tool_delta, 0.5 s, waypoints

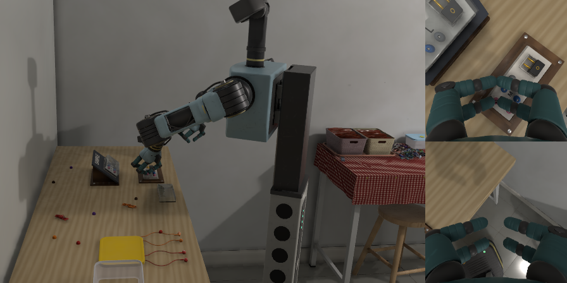R -75 682 2272, -32 91 28, 66 0 75, 21, tips 19 -19 109, 19 18 109, -19 18 109, -19 -18 109. L -238 740 1993, -33 90 30, 67 0 74, 0, tips 19 7 109, 19 -7 108, -19 -10 108, -19 10 108. Base. Camera 765, 2 29 96, 100 -6 0

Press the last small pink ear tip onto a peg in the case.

R500500500t500500500i500500500m500500500r500499500 L496500510t500499499i500501499m500501499r500499499 B500500500
